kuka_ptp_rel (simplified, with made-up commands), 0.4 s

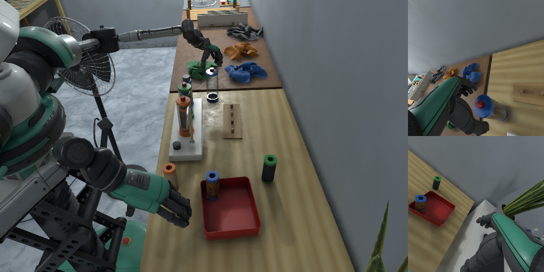R joints 73 80 -56 134 -112 80 -127, 421 -251 304, 0 0 -100, 100 0 0, 96, tips 15 -12 123, 21 106 124, 4 106 125, -13 107 122, -28 104 102. L joints 54 69 -45 70 54 -62 37, 550 595 185, -1 1 -100, -80 -60 0, 76, tips 15 -1 124, 21 -92 125, 4 -93 125, -12 -92 122, -28 -94 107. Torso joints 313. Base. Camera 539 -586 806, -3 75 -66, 100 0 -4

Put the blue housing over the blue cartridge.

R: PTP_REL {A1 0.03, A2 0.13, A3 0.05, A4 0.08, A5 0.09, A6 -0.03, A7 -0.01}
L: PTP_REL {A1 -1.30, A2 -1.10, A3 -3.59, A4 -2.33, A5 -0.12, A6 5.05, A7 1.64}
L: GRIP(64.5)
L: SET_thumb({thumb_x 0.0, thumb_y -6.1, thumb_z 0.0})
L: SET_index({index_x 0.0, index_y 6.2, index_z 0.0})
L: SET_middle({middle_x 0.0, middle_y 5.2, middle_z 0.0})
L: SET_ring({ring_x 0.0, ring_y 4.2, ring_z 0.0})
L: SET_little({little_x -0.1, little_y 5.3, little_z 1.5})
